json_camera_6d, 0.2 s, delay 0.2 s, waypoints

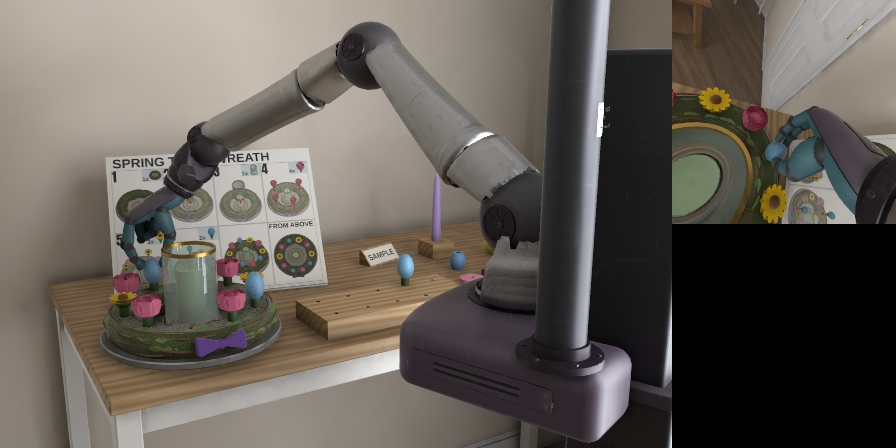R -332 66 1315, 1 97 23, -100 3 -6, 23, tips 15 25 124, 24 63 125, 7 63 126, -10 43 56, -22 42 51. Base. Camera 1273, -1 -97 -23
{"arm": {"position": [-0.332, 0.066, 1.315], "rotation": [0.067, 0.233, -0.970, -0.998, 0.026, -0.063], "gripper": 0.023, "thumb": [0.015, 0.025, 0.124], "index": [0.024, 0.063, 0.125], "middle": [0.007, 0.063, 0.126], "ring": [-0.010, 0.043, 0.056], "little": [-0.022, 0.042, 0.051]}, "base": [0.000, 0.000, 0.000]}

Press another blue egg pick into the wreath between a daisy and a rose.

{"arm": {"position": [-0.322, 0.036, 1.308], "rotation": [0.067, 0.228, -0.971, -0.998, 0.032, -0.061], "gripper": 0.058, "thumb": [0.015, 0.010, 0.124], "index": [0.024, 0.081, 0.125], "middle": [0.007, 0.083, 0.125], "ring": [-0.010, 0.042, 0.061], "little": [-0.022, 0.041, 0.054]}, "base": [-0.001, 0.000, 0.000]}
